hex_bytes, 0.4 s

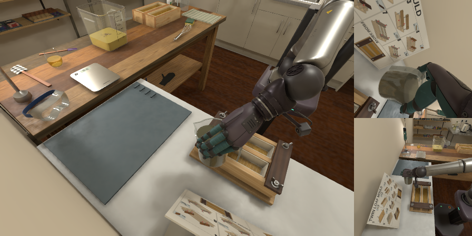R 123 387 257, -50 81 31, -54 -1 -84, 87, tips 16 -7 124, 21 98 127, 4 93 126, -12 95 122, -27 96 106. Base. Camera 625, 4 76 65, 100 -5 0

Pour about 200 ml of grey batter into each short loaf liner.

B4251E5DE7A193C7B63DF800800800800800800800800800800800800800800800800800800
